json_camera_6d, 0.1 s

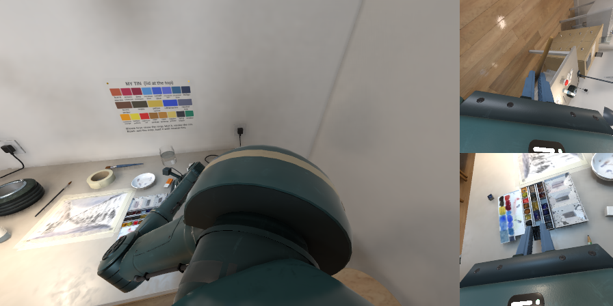R -262 210 610, -70 67 23, -19 -49 85, 16. L -460 485 -124, -68 47 57, -51 -85 10, 8. Base. Head -74 33. Camera 566, 0 -84 -55
{"right": {"position": [-0.262, 0.210, 0.610], "rotation": [-0.686, -0.553, -0.472, -0.192, -0.488, 0.851], "gripper": 0.016}, "left": {"position": [-0.460, 0.485, -0.124], "rotation": [-0.529, 0.224, -0.819, -0.512, -0.853, 0.097], "gripper": 0.008}, "base": [0.000, 0.000, 0.000], "head": [-1.296, 0.579]}

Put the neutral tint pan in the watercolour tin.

{"right": {"position": [-0.281, 0.222, 0.616], "rotation": [-0.666, -0.606, -0.435, -0.194, -0.423, 0.885], "gripper": 0.000}, "left": {"position": [-0.460, 0.485, -0.124], "rotation": [-0.528, 0.224, -0.819, -0.512, -0.853, 0.097], "gripper": 0.000}, "base": [0.000, 0.000, 0.000], "head": [-1.296, 0.579]}
